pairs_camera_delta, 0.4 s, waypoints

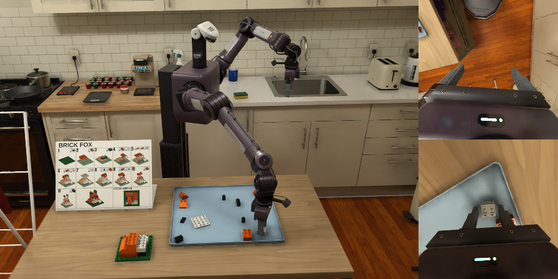R 208 346 1466, 1 90 44, -35 42 -84, 44. L 412 -250 1927, 1 89 45, 30 -43 85, 110. Base. Camera 993, -2 -90 -44

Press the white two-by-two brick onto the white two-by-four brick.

R: position x=-1 y=+4 z=+3 rotation rx=+0.0 ry=+0.1 rz=-0.2 | L: position x=+0 y=+0 z=+0 rotation rx=+0.0 ry=+0.0 rz=-0.1 | base forward=+0 left=+0 turn_left=+0.0
